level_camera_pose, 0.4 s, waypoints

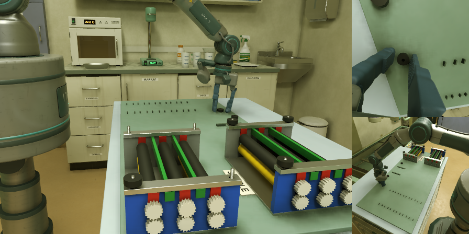R 166 273 1058, -9 100 2, -97 -10 20, 34. Base. Camera 296, 0 28 96, 100 -1 0
R541568514491600502403490520034 B500500500

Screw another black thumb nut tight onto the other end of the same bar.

R542569514491600502403490520034
